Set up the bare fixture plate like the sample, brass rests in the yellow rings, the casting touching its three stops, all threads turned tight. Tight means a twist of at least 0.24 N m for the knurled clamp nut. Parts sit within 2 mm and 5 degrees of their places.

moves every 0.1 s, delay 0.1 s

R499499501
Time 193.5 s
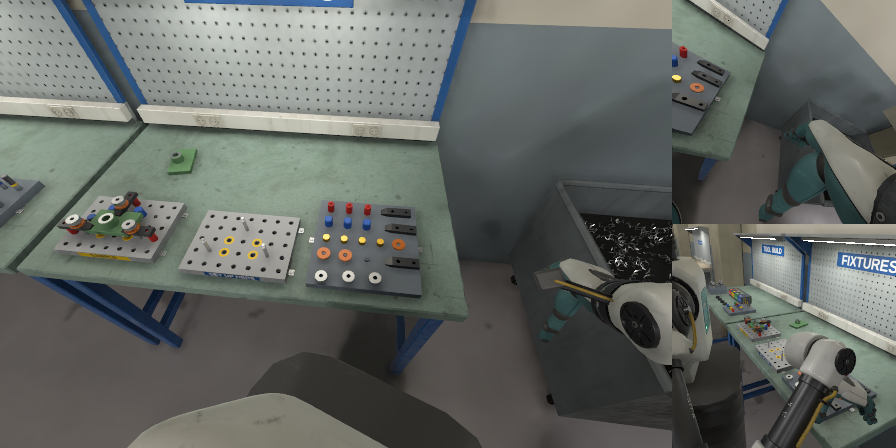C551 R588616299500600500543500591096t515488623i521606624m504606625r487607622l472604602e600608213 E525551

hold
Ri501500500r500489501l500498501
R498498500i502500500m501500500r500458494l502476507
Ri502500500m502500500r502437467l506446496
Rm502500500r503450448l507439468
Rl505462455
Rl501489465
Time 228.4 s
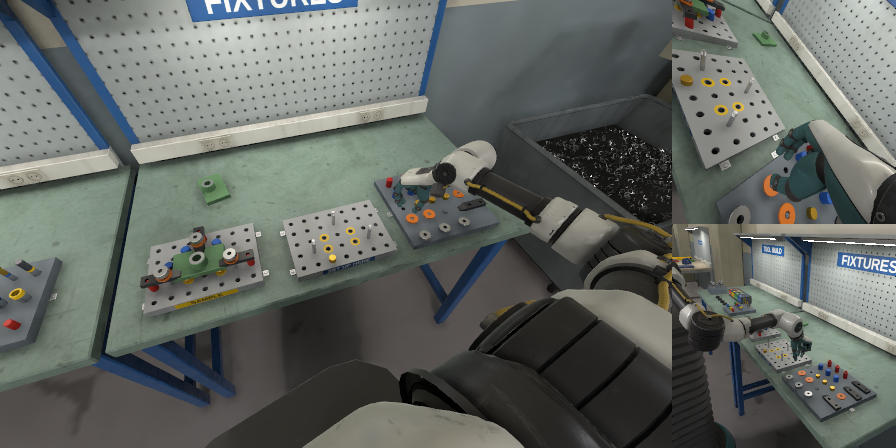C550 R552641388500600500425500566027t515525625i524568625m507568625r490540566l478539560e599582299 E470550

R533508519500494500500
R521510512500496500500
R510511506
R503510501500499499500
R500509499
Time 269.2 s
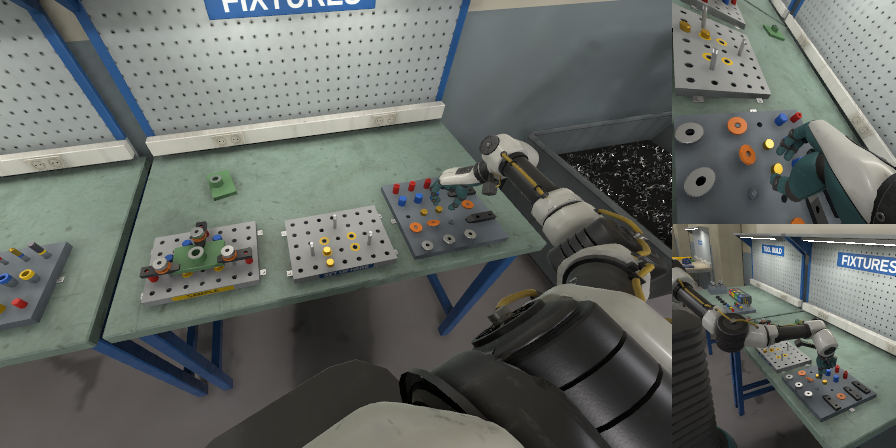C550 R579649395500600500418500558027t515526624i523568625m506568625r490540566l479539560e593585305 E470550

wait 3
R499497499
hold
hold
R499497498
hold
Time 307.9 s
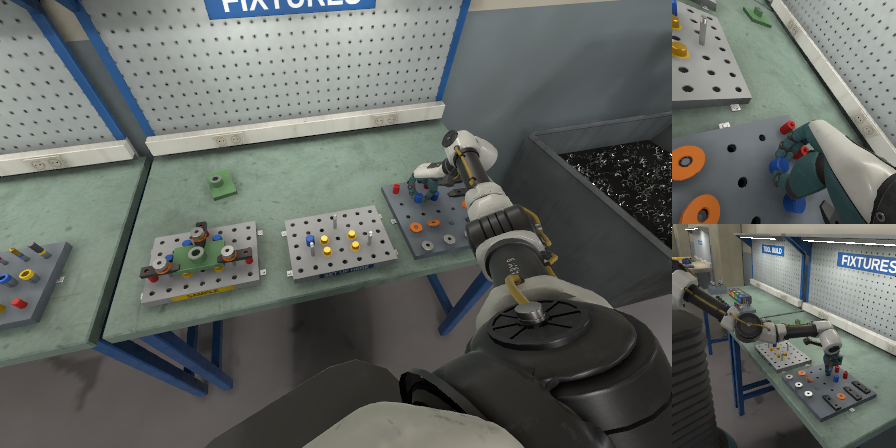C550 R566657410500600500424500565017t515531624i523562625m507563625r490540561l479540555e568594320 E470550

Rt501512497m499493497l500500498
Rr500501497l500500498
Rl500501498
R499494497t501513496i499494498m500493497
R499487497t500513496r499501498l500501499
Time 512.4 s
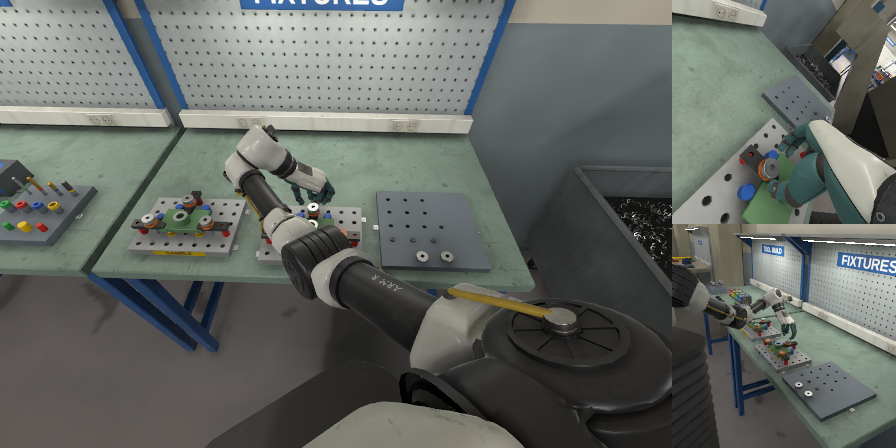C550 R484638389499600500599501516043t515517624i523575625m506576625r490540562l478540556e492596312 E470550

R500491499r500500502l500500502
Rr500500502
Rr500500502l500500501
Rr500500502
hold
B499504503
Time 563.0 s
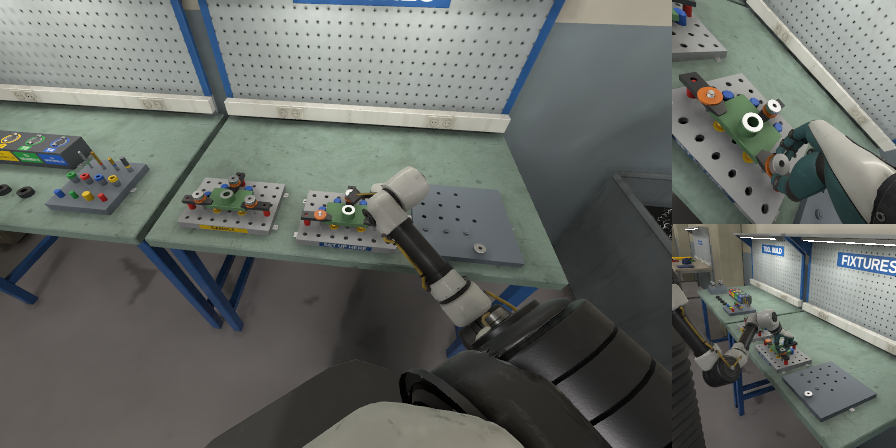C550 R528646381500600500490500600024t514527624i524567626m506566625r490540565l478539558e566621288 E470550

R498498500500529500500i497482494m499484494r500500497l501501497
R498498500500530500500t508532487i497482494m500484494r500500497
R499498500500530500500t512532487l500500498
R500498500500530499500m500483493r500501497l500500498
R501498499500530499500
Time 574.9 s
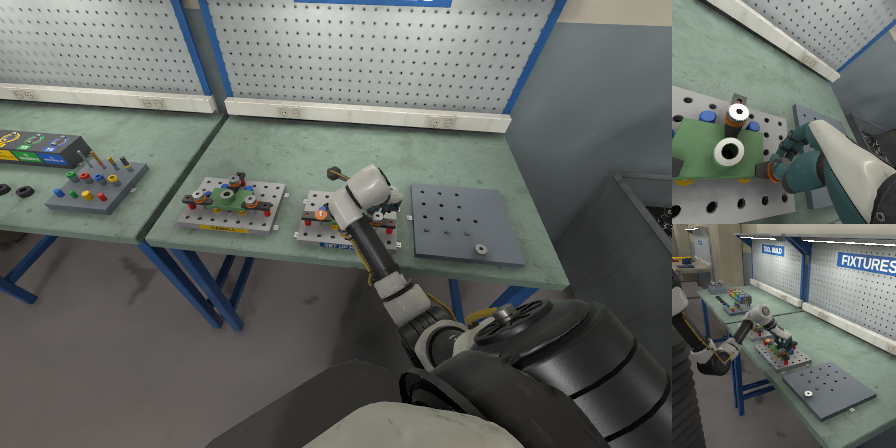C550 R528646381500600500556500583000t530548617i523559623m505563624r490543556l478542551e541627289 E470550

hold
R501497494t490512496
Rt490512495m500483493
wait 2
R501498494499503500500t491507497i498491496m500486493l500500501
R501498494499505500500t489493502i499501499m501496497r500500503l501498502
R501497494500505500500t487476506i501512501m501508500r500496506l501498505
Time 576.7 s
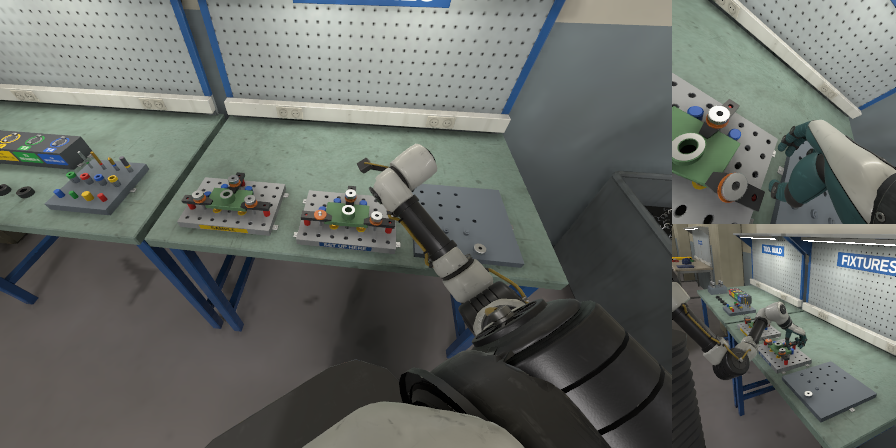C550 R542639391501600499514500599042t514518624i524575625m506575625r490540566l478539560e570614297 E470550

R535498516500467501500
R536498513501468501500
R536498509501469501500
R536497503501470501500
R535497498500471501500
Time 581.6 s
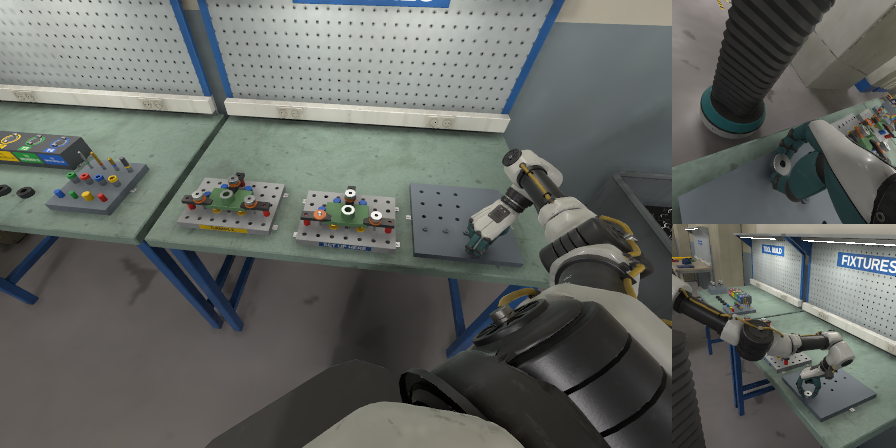C550 R598659361499600500413499451024t516528624i524566625m507568625r490541557l479541552e591587306 E470550

hold
hold
Rr500502499
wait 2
R498489498
R497479499
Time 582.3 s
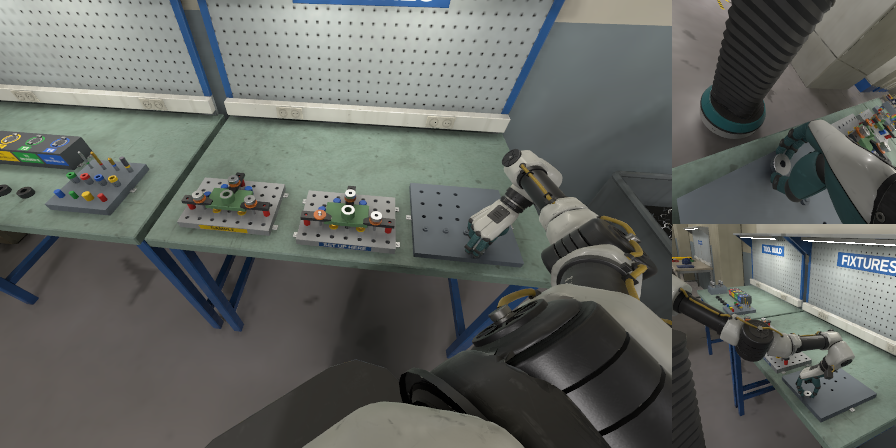C550 R597659361500600500413500451024t516528624i524566625m507568625r490543556l478542551e592587305 E470550

R492465500
R482457501
R468459504500501500500
R456467507500502500500
R449480509
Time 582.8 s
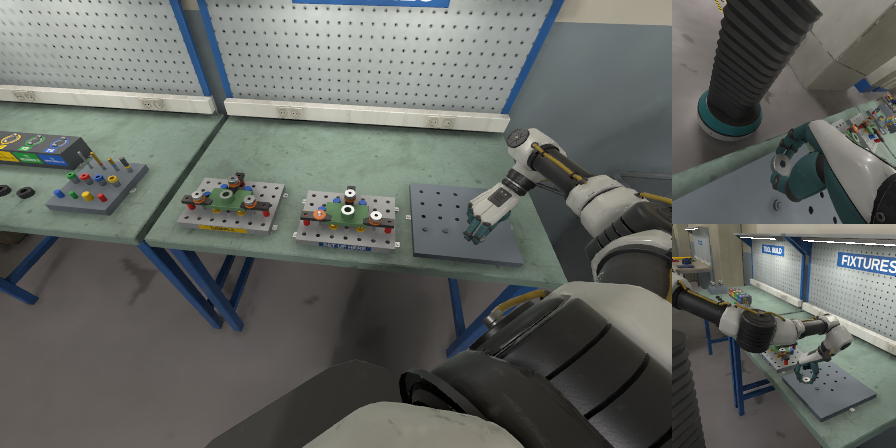C550 R590644363500600500412500452024t516527624i524566625m507568625r490543556l478542551e600573303 E470550

R445489511
R443496511500501501500
R444498511500502500500
R444498511
R444498511
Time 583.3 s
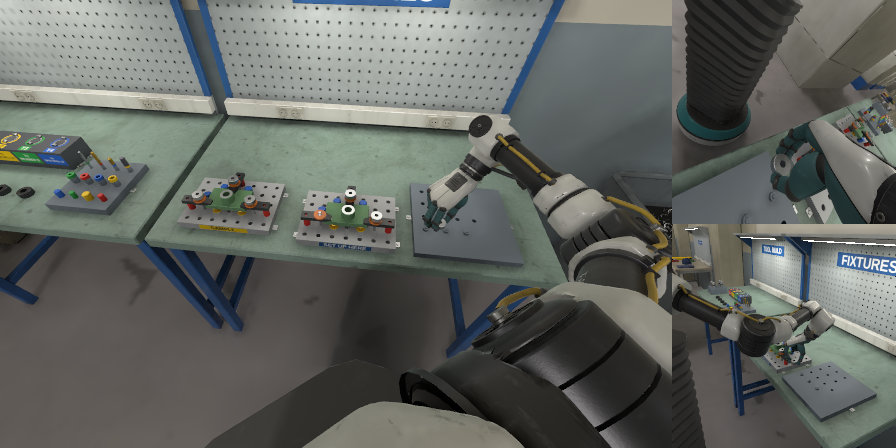C550 R564639369500600499411500454024t516527624i524566625m507568625r490543556l478542551e594583305 E470550

R443498511501501500500
R444498511
R445498511500502501500
R444499511
R445499511500501500500
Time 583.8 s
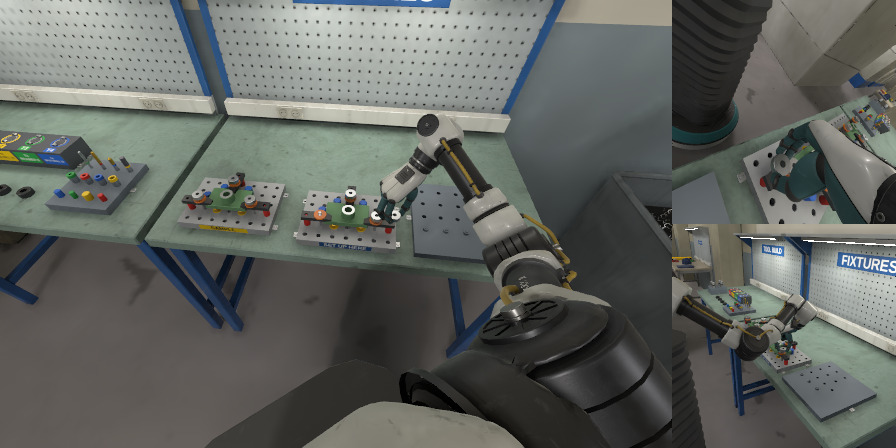C550 R536638375500600500410500456024t516527624i524566625m507568625r490543556l478542551e572600313 E470550

R445498511501501500500
R445498511
R446498510501501500500
R447498510
R451498509500501500500
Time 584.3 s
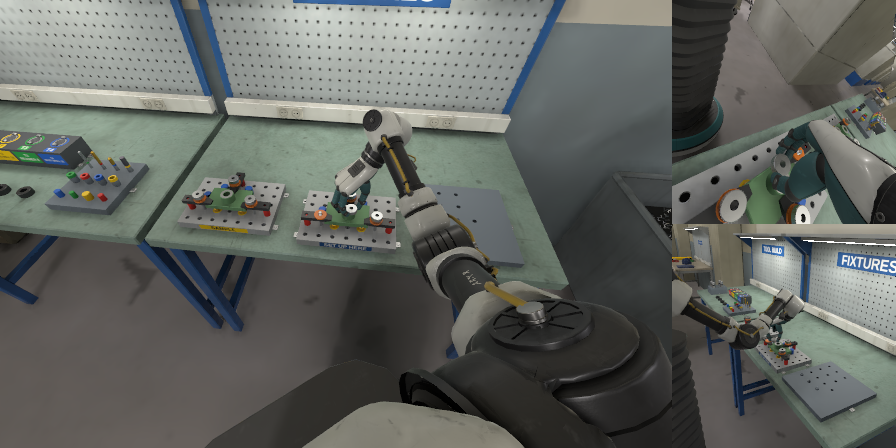C550 R508639382499600500409499457024t516527624i524566625m507568625r490543556l478542551e544605320 E470550

R459498507500501500500
R469499505
R482501502501501500500
R491503500
R497506499
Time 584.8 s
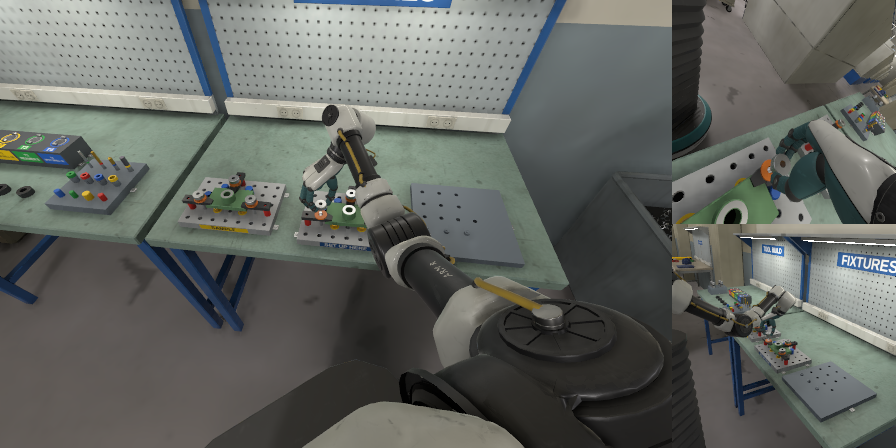C550 R489639386500600499409500459024t516527624i524566625m507568625r490543556l478542551e527601323 E470550

R499507499
hold
hold
hold
hold
hold
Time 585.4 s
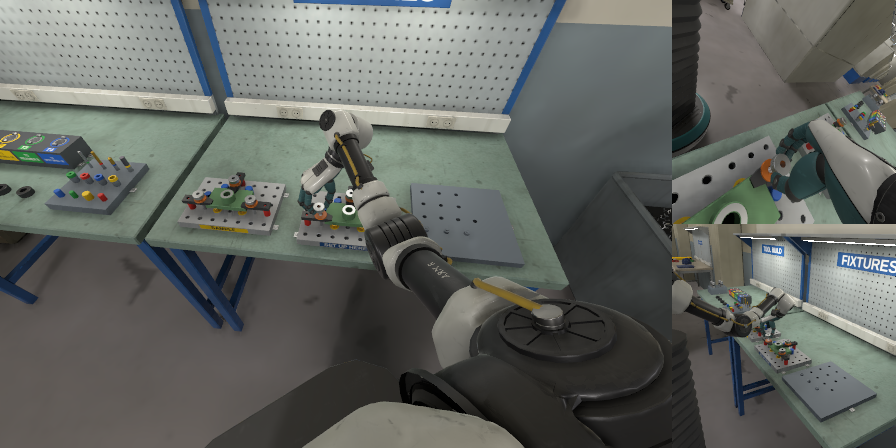C550 R488642386500600500409500459024t516527624i524566625m507568625r490543556l478542551e526601323 E470550

Rt502516496m499492498
hold
hold
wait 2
R501498499
hold
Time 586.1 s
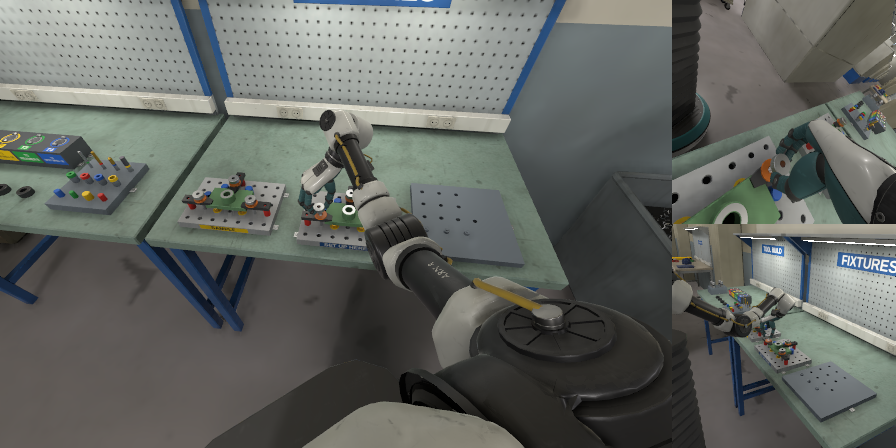C550 R488642386500600500409500459024t516528624i524567625m506568625r490543556l478542551e526601323 E470550

hold
hold
R501501499
R502504499
R502505499
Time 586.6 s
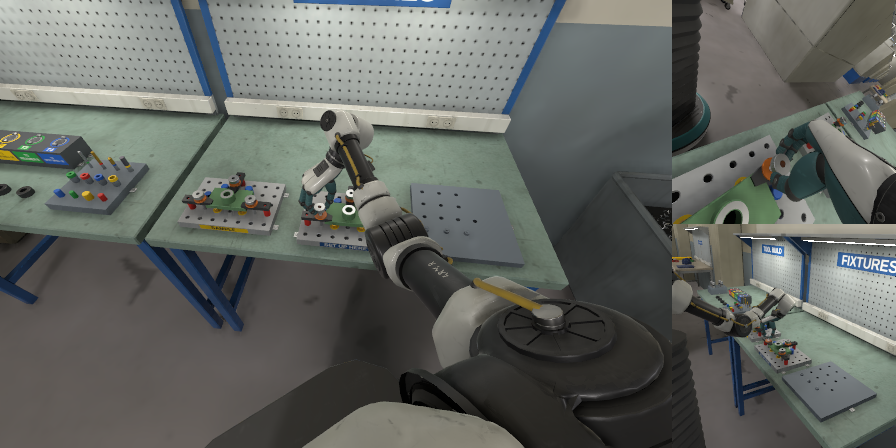C550 R489643386500600500409500459024t516528624i524567625m506568625r490543556l478542551e526601323 E470550

R501504498
R500501498
hold
hold
R500500499500519499500
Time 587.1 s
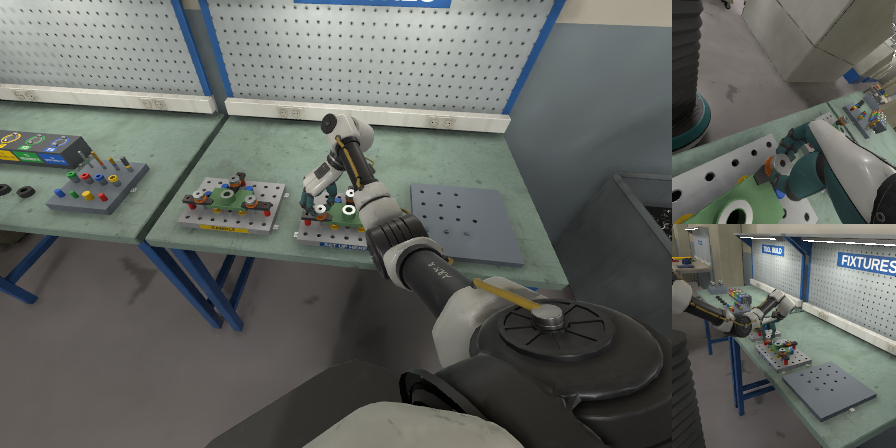C550 R489645387500600500409500459024t517528624i524567625m506568625r490543556l478542551e526601323 E470550

R500500499500539499500
R500499498500552500500t500515496i498492499m500491497
R500499498500556500500
R499500498501557500500
R499500499501558500500
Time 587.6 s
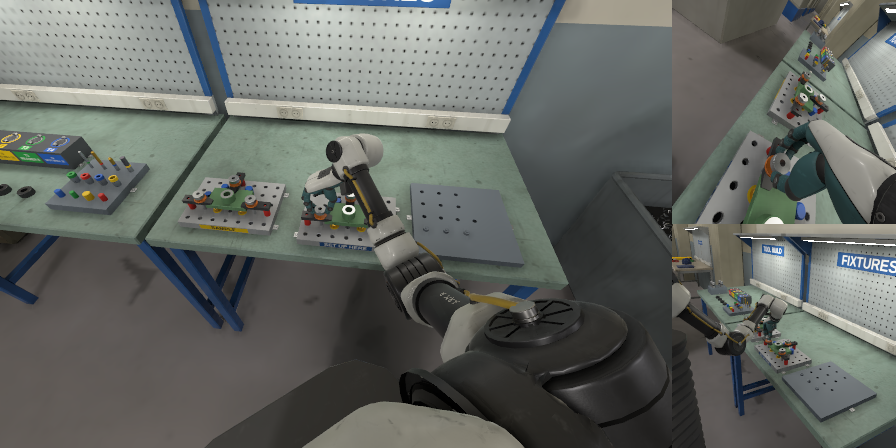C550 R489645387500600499405501531024t516529624i524567626m506568625r490543556l478542551e535614311 E470550

R499499499501559500500
R499499500500558500500
R499500500500558500500
R499500500501559499500
R500499499501559499500
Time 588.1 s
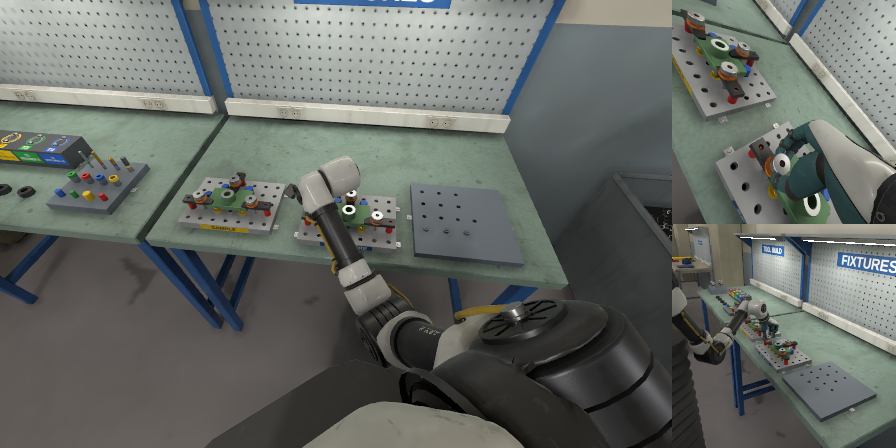C550 R489645387499600499476500597024t516528624i524567626m506567625r490543556l478542551e523624294 E470550

R500499499500559499500
R500499500500559499500
R500499499500558499500
R500499499500557499500
R500499499500556499500
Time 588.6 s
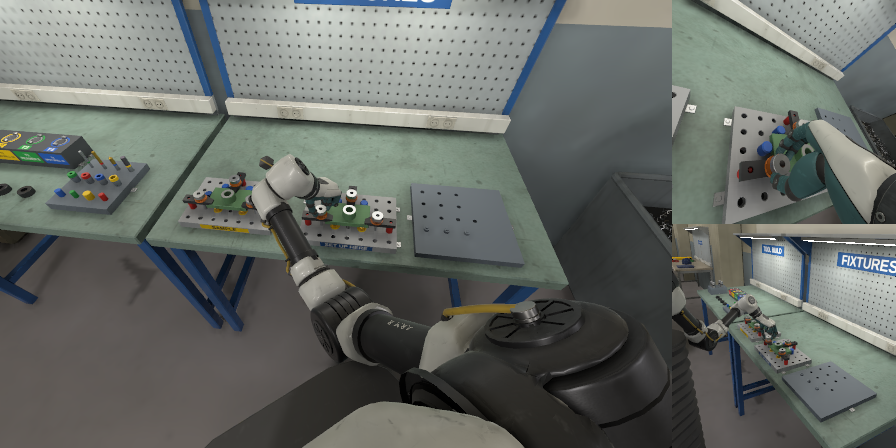C550 R489645387499600500571501570024t516527624i524566626m506566625r490543556l478542551e503617296 E470550

R500499499500542499500t501516495m501493498
R500498498500520499500
R501498498500505500500
hold
hold
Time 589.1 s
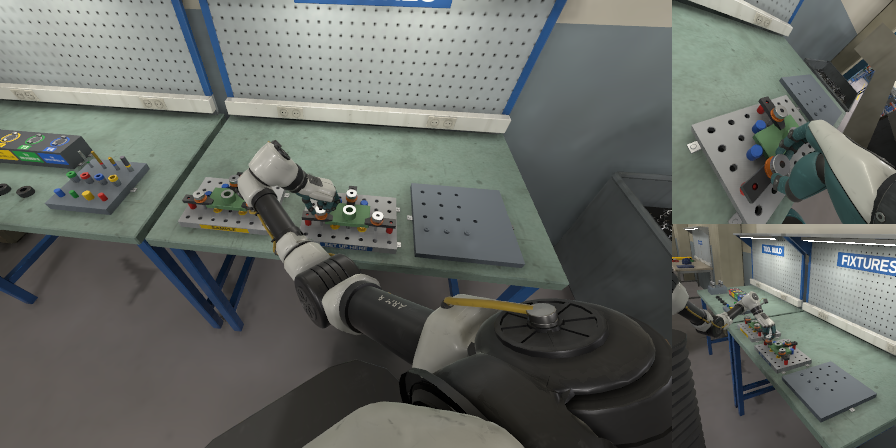C550 R489645386500600501596500529024t515527624i524566626m507566625r490543556l478542551e497607305 E470550

R500499498499503500500t501511497i499496499m500495498
R500499498499501500500t500503500i500499500m500499500
R500499499500481500500t500499500i500502500m500502500
R499499499500458501500t500497500i500504500m500504500
R499499498500445501500t500495500i500508500m500507500r500499501l500500501
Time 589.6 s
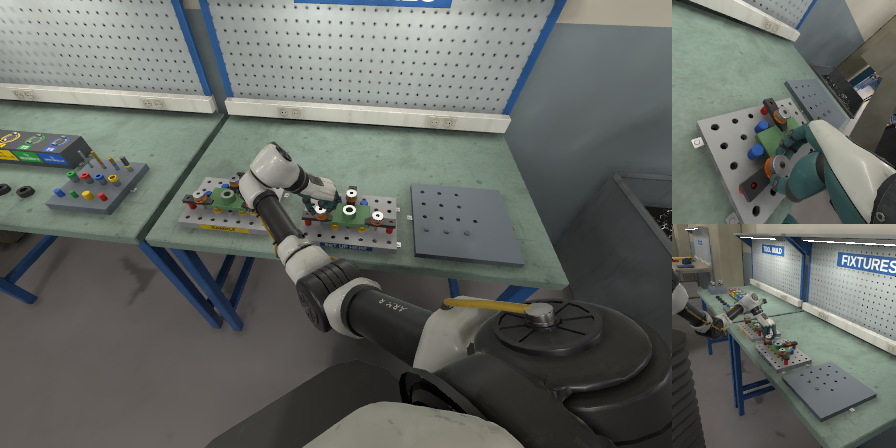C550 R490645386500600500590500543028t515524625i524567626m507568626r490543556l478542551e498608304 E470550

R500498498500441500500t500495500i500506500m500505500r500498504l500498504
R500498498501442500500t500497500l500499503
R500498499501443500500m499500500r500499506l501498505
R499499499501442500500l500500503
R499498499500442501500r500500502l500500503
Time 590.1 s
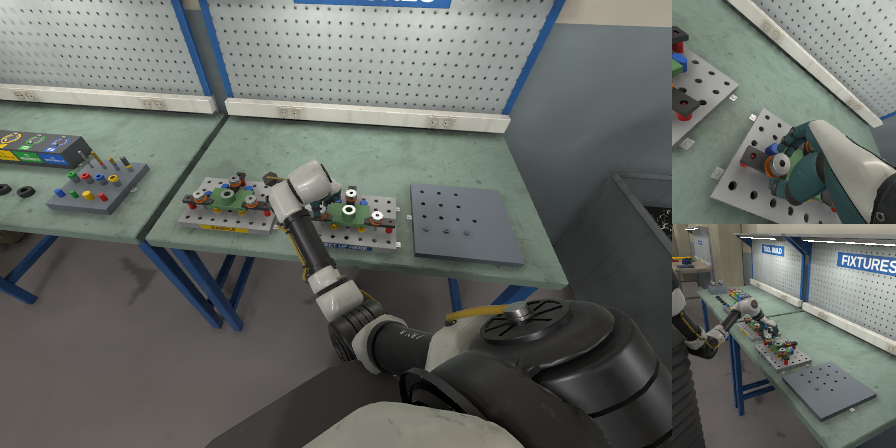C550 R489645387500600500511500599039t515520624i524574626m507573626r490541561l478540556e510622292 E470550

R499498499500442501500i500499500r500500502l500500502
R500497499500442501500r500500502
R499498499500442501500
R499498499500442501500r500500502l501500501
R499498499500443501500
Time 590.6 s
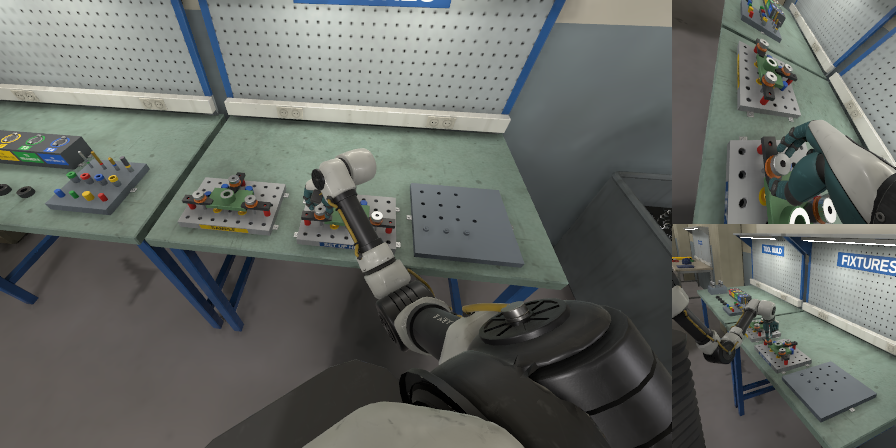C550 R489645387501600500421500561038t515520624i524573626m506573626r490541564l478540558e531622300 E470550

R499497499499443501500t500505500i500494500m500494500r500499501l501499501
R499497499499444501500
R499497498499447501500t500505500i500494500m500494500
R499497498500461501500t500504500i500494500m500494500
R500496498500479500500t500504500i499499500m500494500
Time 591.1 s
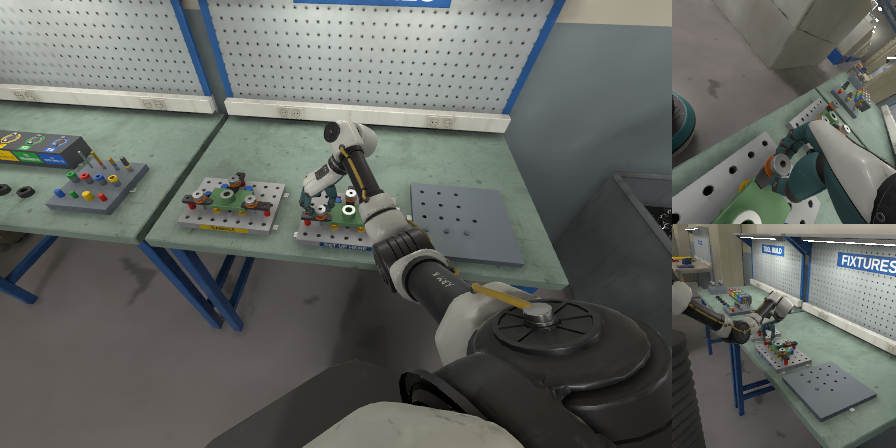C550 R489645386500600500405500470027t515524624i524567626m506567626r490540566l479539559e529606319 E470550

R501497498500491500500t500502499i499498499m500498499
R501498498500499500500t500509498i499495498m500497498r500500499l500500499
R501498498500516499500t500513497i499492498m500494497r500500497l500500497
R500498499500535499500l501500497
R500498498501548500500m500493497r500500497
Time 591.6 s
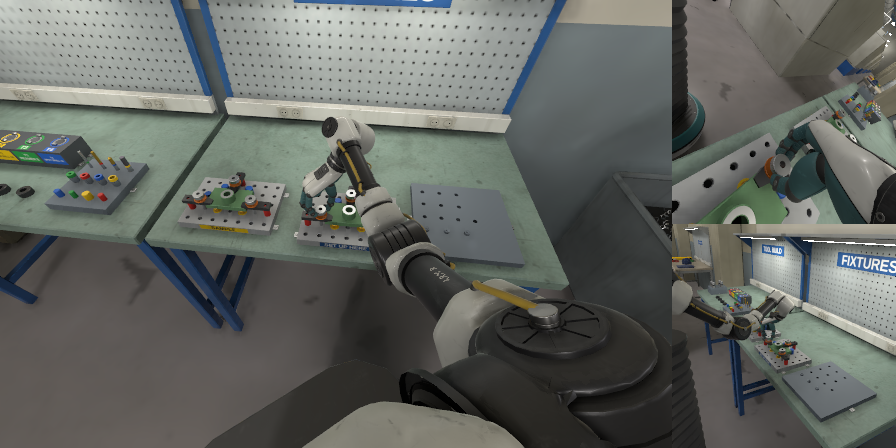C550 R489645386500600499404500473025t514526624i524565625m506566626r490540564l479539557e528603321 E470550

R500498498501554500500t502514497i499492498m500492497r500500497l501501497
R500498498500558500500t502515496i499491498m500491497
R500498499500558500500t504516495i499490497m500490496r500500497l500500498
R499498499501558500500r500500497l500500498
R499498498501558500500
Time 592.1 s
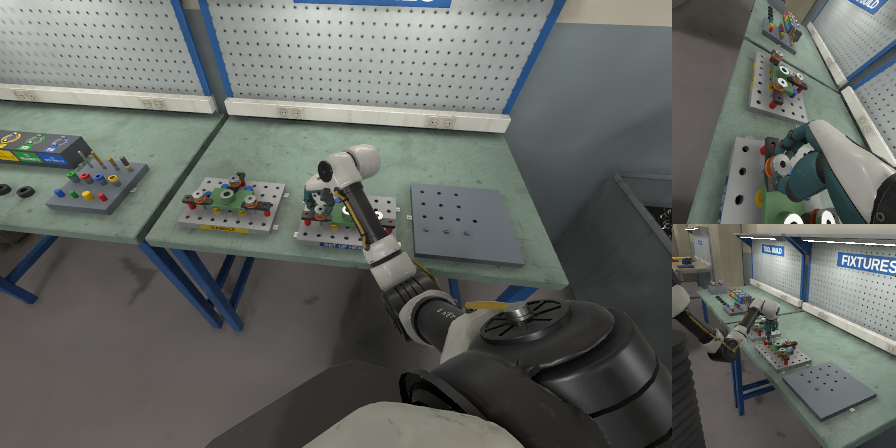C550 R489645386500600499423500563024t514527624i525565626m506566626r490540560l479539554e534620303 E470550

R500498498500558499500t503516496r500501498l500501498
R500498498500558499500
R499498498500558499500
R499498498500558499500r499501499l500501499
R499498498500559499500
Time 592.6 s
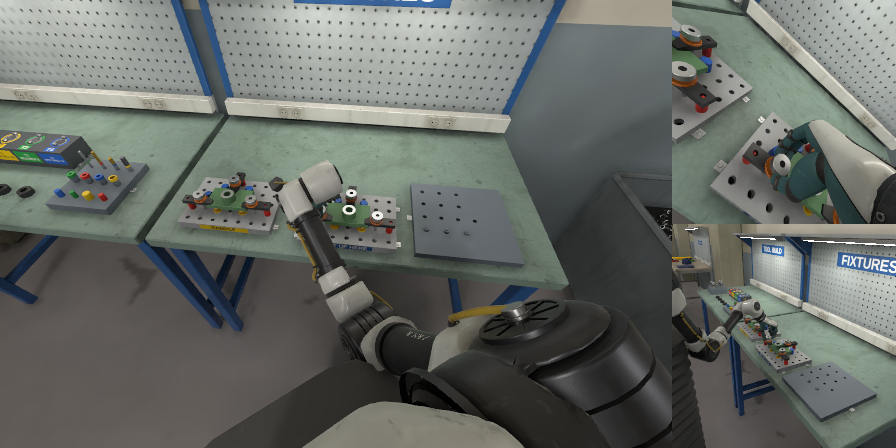C550 R489645386499600500514500599024t515526624i525565625m507565625r491541557l479540552e515624291 E470550

R499498498499558498500
R499498498499558499500t503517496r500502499l500501500
R499498498500558499500
R499497498500547499500t502509498i499495499m500495498r500501500
R499497498500528499500t500500499i500501500m500500501r500499500l500499500
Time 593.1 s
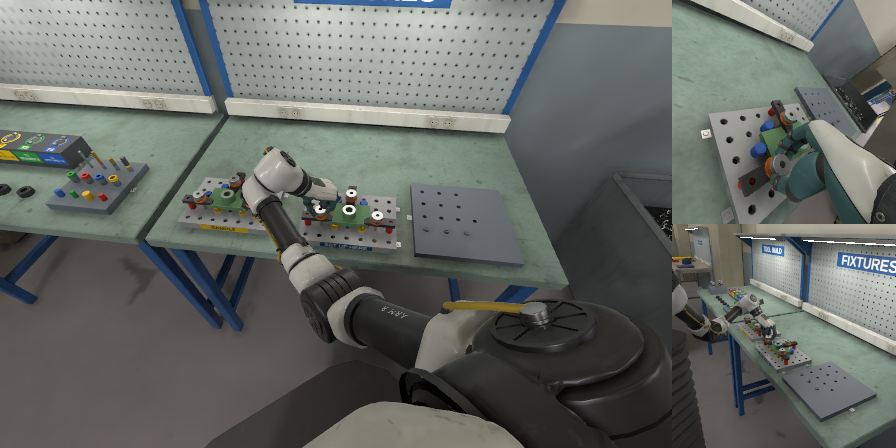C550 R489645386500600500591500541024t515526624i525565625m507565625r490543556l478542551e499611301 E470550

R499497499500500500500t500498500i500502500m500502500
R499498499500470501500t500496500i500504500m500504500r500499500
R499498498500450501500t500494500i500508500m500507499r500499502l500500501
R500498497500443500500t500495500i499507500m500507499r500499506l501498503
R501498499501443499500t500498500i499504500m500504500l501498505
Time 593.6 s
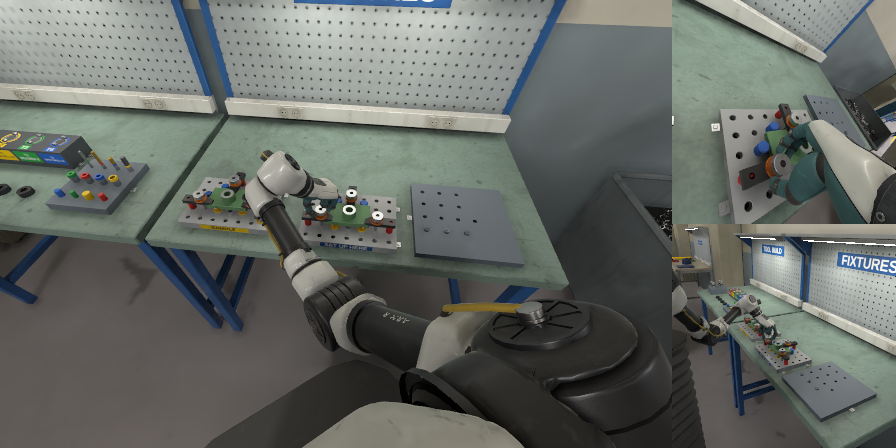C550 R489645386499600500573501568036t514521624i525571626m507572625r490541557l478541552e500614299 E470550

R501499499501442499500m500501500l501499503
R500499500501442500500t501501500m500499500r500500502l500500502
R499498499500442500500r500500502l500500502
R500498499500442500500r500500502
R500498499500442500500r500500502
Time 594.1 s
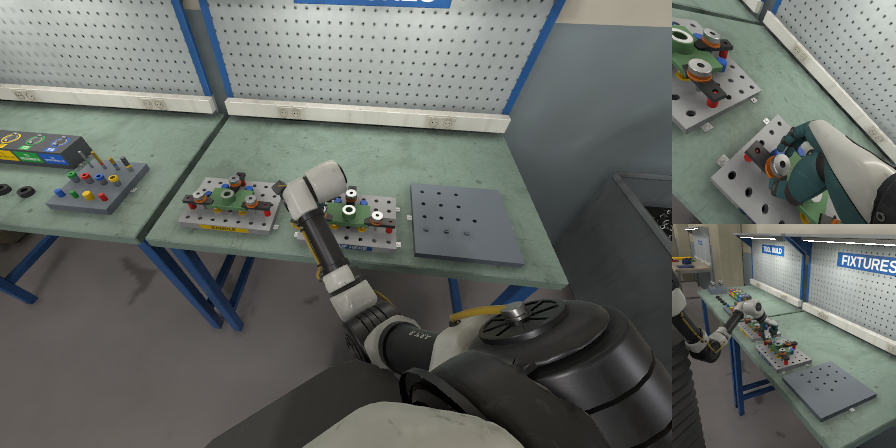C550 R489645387500600500480500598038t515520624i524574626m507574625r490541563l478539557e516624292 E470550

R500498499500442501500r500500502l501500502
R499498498499442501500
R500498498499442500500
R500498499499442500500l500500501
R500498500499443501500t500504500i500494500m500495500
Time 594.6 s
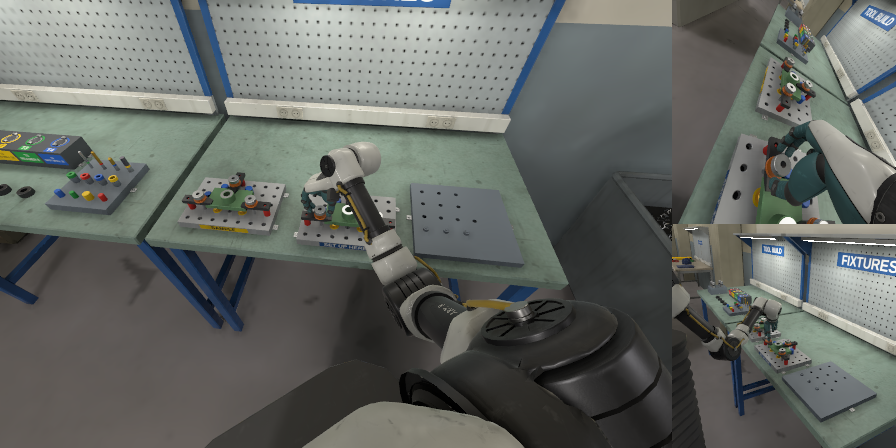C550 R489645386501600501406501535038t515520624i524574626m507573625r490541566l479539559e534619305 E470550

R500498499499445501500
R500497498499453501500t500504500i499494500m500495500
R499497498500471500500t500503500i499494500m500495500
R500497498500486500500t500503500i500494500m500495500
Rt499499500i500499500m500495500
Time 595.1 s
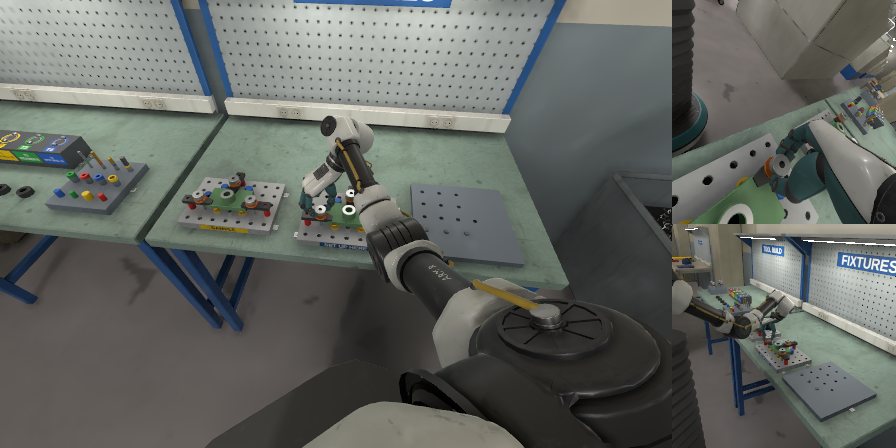C550 R489645386500600500408500461027t516524624i524566626m507567625r490541566l479539559e527602321 E470550

R501498498500507500500t500505499i500497499m500498499
R501499499500526499500t500512498i499494498m500496498r500500498l500501498
R501499499500542499500t501518495i499491497m499493496r500500497l501500497
R500498498500552500500t502516496m499492497l501500497
R500498498501556500500t503515496i498491497r500500497l501501498
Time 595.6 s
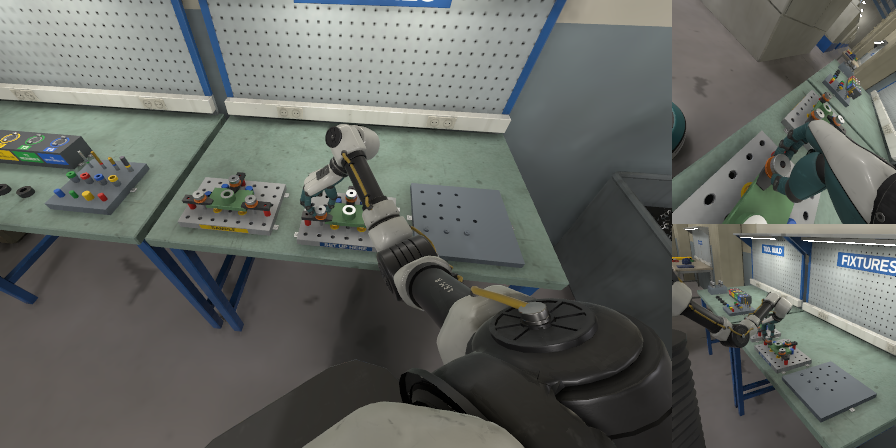C550 R489645386501600499400501498024t514527624i524565626m506566625r490541563l479539557e532609316 E470550

R499498499501558500500r500500497l500500498
R499498499501558500500i498490497l500500498
R499498499501558500500r500500497l500500498
R500498499500558500500
R500498499500559500500t503514496m500492497r500501497l500501498
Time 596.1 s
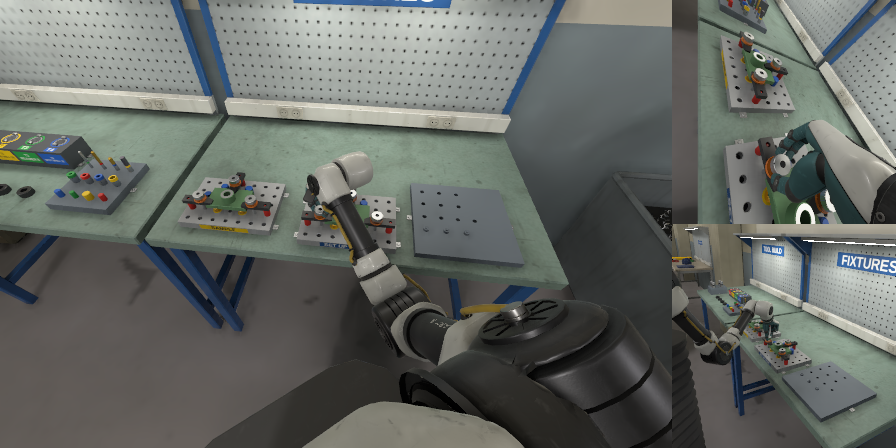C550 R489645386499600500446500584024t515527624i524565625m506566625r490540559l479540554e529623298 E470550

R500498498500558499500
R499498498500558498500
R499498498500558498500r499501499l500501499
R499498498500558499500
R499498498500558499500
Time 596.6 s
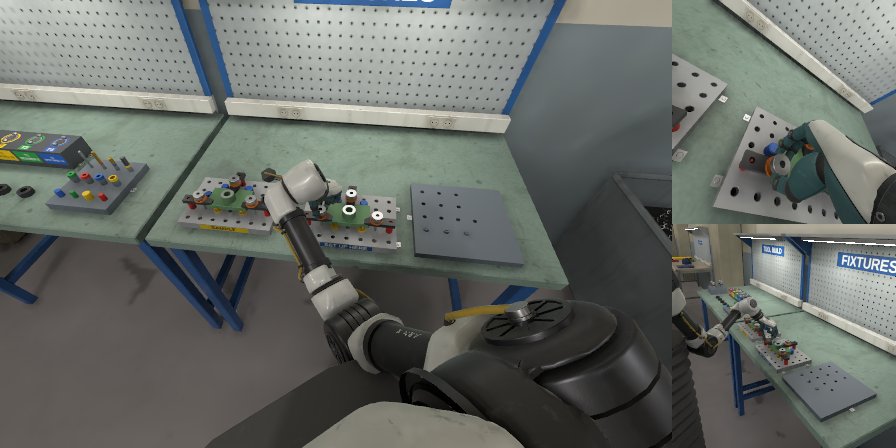C550 R489645386499600500543501590024t516526624i524565625m506565625r490542557l478541552e508621292 E470550

R499498499500558499500r500501499
R499498498500555499500
R500497498500535499500
R500497498500514500500
hold
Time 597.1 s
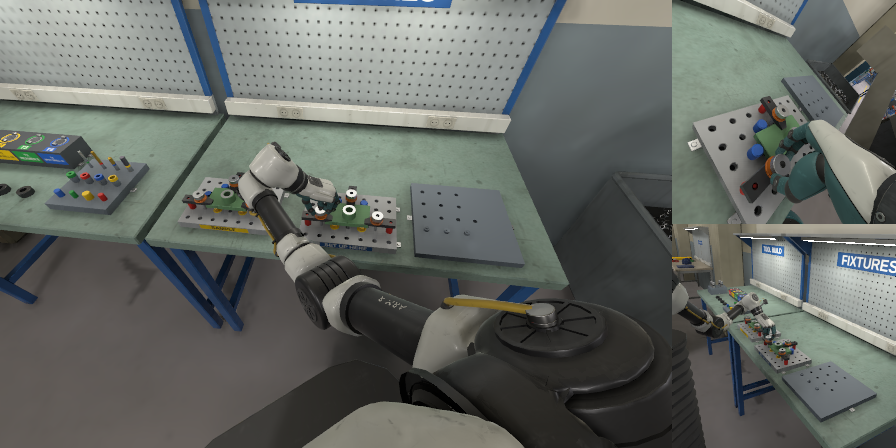C550 R489645386501600500595499530024t515526624i524565625m506565625r490543556l478542551e497607304 E470550

hold
R499498498500502500500t502511497i498493498m500495498
R499498499500501500500t500504499i499498499m500498499
R499498499500482500500t500499500i500501500m500501500
R499498499500459500500t500497500i500503500m500503500
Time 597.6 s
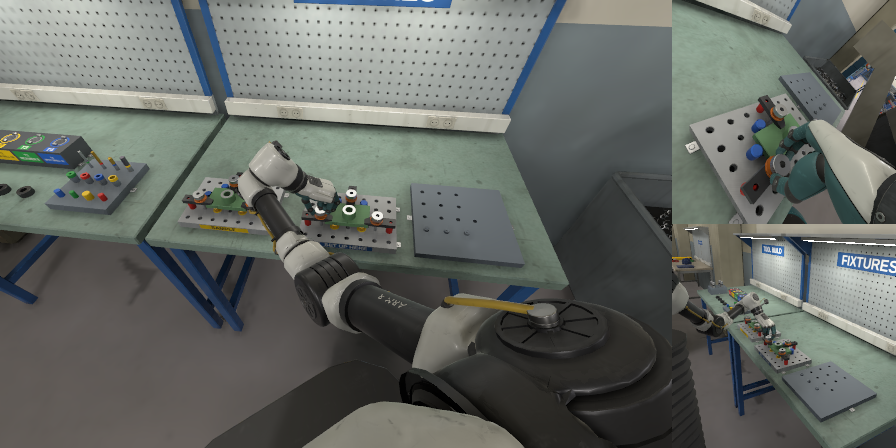C550 R489645386500600500595500530025t516525624i524566625m506566625r490543556l478542551e497606305 E470550

R499498498500445500500t500495500i500505500m500505500
R500498498500442500500t499494500i500507500m500506500r500499502l500499501
R501499499501441500500t499497500r500498506l501498505
R501499499501442500500i500502500r500500505l500499504
R500498499500443500500t500501500r500499503l500499503
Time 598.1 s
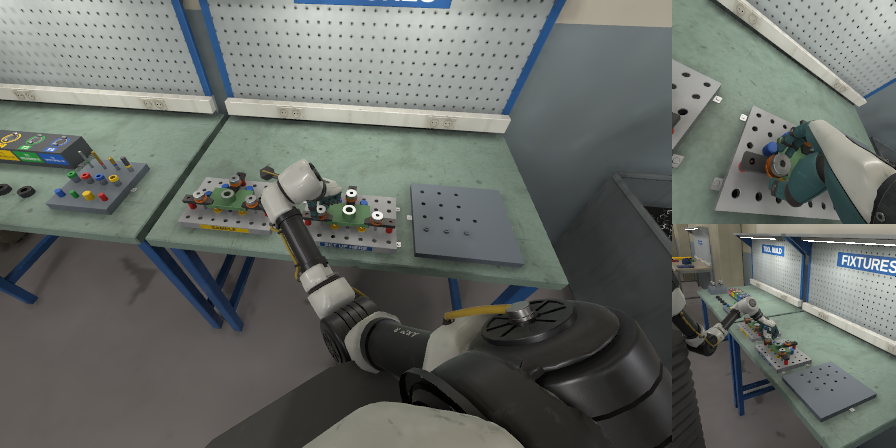C550 R489645387500600500530500595039t515520624i524574625m506573625r490541560l479540554e507621293 E470550

R500498499500442500500r500500502l500500502
R499498499500442501500r500500502
R499499499500443501500r500500502l501500502
R500498499500442500500r500500502
R500498499500442500500m501500500r500500502l500500502
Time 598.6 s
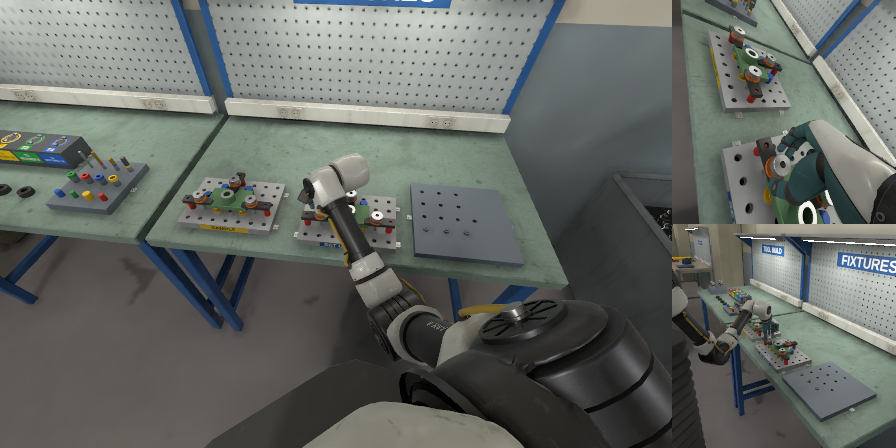C550 R489645387500600500435500576038t515520624i524573625m506573625r490541564l479540558e527624297 E470550

R500498499499442501500r500500502
R500499499499442501500t500504500i500495500m500495500r500499502l500499501
R500498499499444500500m500495500r500499501
R500497498499448500500i500495500m500495500
R499496498499461500500t500503500i500495500m500495500
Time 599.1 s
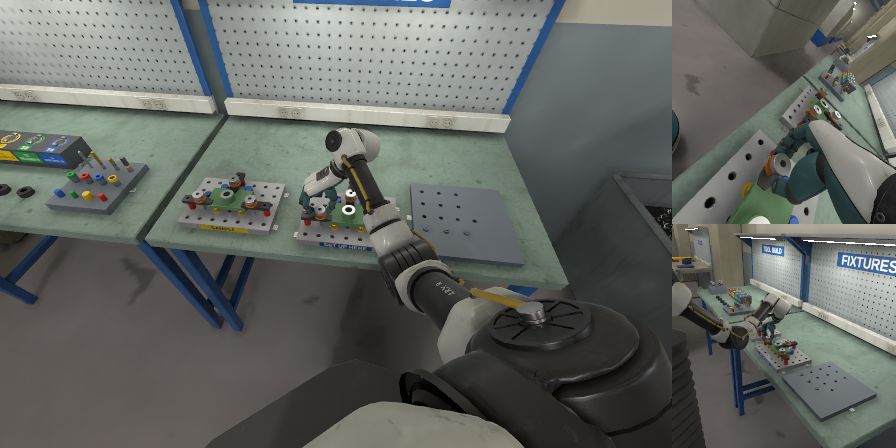C550 R489646386500600500401501486030t515524624i524569625m506569625r490540566l478539559e532610315 E470550

R499497498500479501500i500495500m500495500
R501498498500492500500t500498500i500495500m500495500
R501498498500499500500t499501500i500499500m500499500
R501498499500516499500t500508499i499496499m500497499r500500499l501501499
R501499499500535499500t501515497i498493498m500494497r500500497l501500497
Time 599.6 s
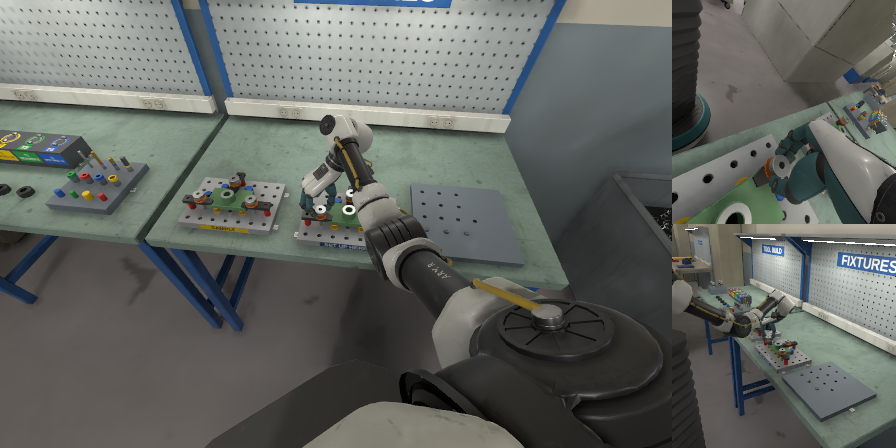C550 R489645386500600500408500461027t515523624i524565626m506565626r490540566l478539559e526601322 E470550

R501499498500548500500t501515496i498492497m500493496l501500497
R501499498500554500500t502515496i498491497m499491496r500500497l501500497
R500499498500557500500r500500497l501500497
R499498498501559500500i499490497r500500497
R499498498501559500500m500491497r500500497l500500498
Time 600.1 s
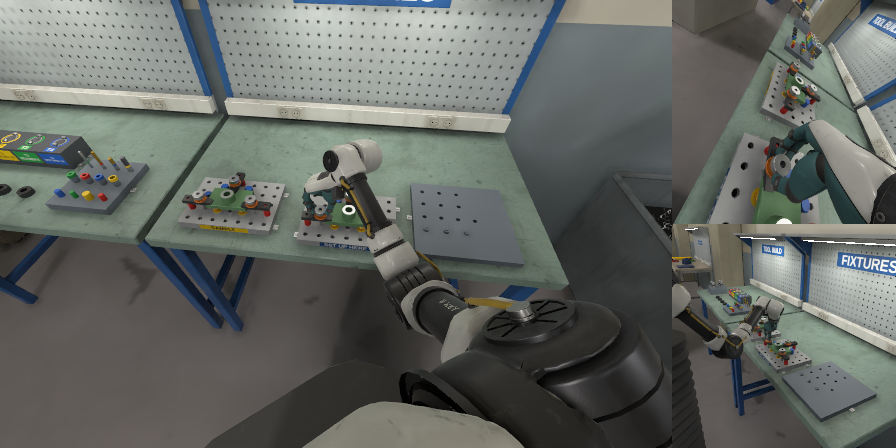C550 R489645386500600499411500546024t514526624i524565625m506565625r490540561l480539555e535617307 E470550

R500498499500558500500
R500498499500558499500t504514497r500501497l500501498
R500499498500558499500
R499499498501559499500
R499498498500558499500
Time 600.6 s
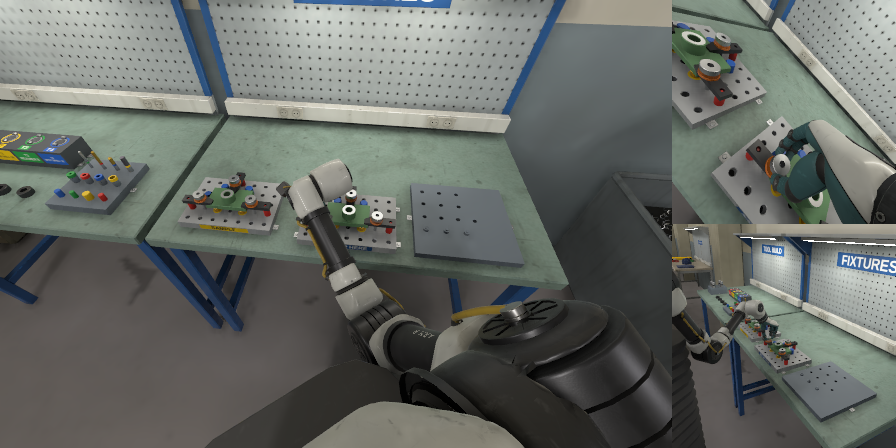C550 R489646387499600499494500600024t515526624i525565625m506565625r490541558l479540552e519624292 E470550

R499498498500558499500t502514496r499501499l500501499
R499499498500559499500
R498498498500559499500
R498498498499557499500t502515496m500493497r500501499l500501499
R499498498499547499500t501508499i499495499m500496499
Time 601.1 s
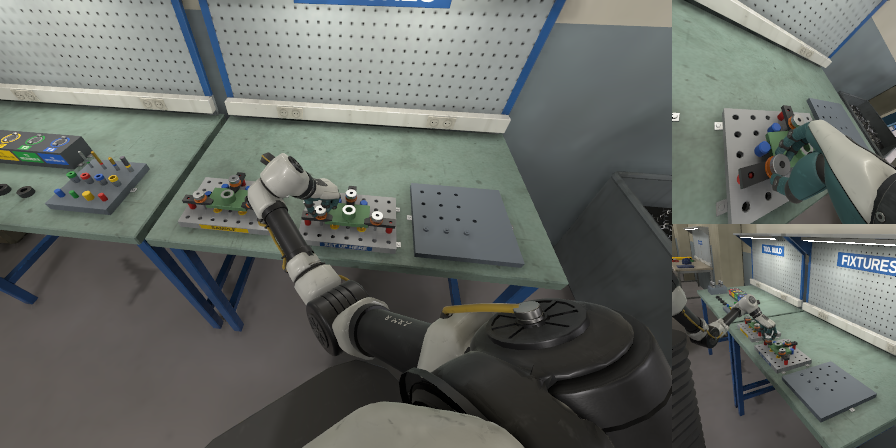C550 R489646387499600501582501558024t515526624i524565625m506564625r490541557l479541551e501615297 E470550

R499498498500529499500t501500500i500500501m500499500r500499500l500499500
R499498498500500499500t501498500i500502500m500502500r500499501l500499501
R499498498499470500500t501496500i500504500m500504500
R499499498499450500500t500494500i500508499m500507499r500500502l501500502
R500498498500443500500t500496500i499507499m500507499r500500504l501499504
